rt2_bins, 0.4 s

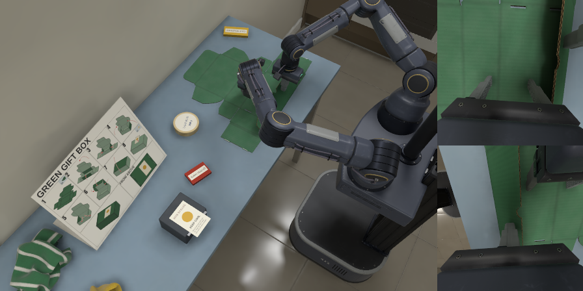R 503 -34 53, 0 0 -100, 100 4 0, 0. L 593 52 17, 0 -27 -96, -100 -1 0, 78. Base. Camera 138 986 1284, 30 -44 -85, -83 -56 0

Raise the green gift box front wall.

0 119 128 136 128 128 128 254 128 128 127 128 128 128 70 128 128 128
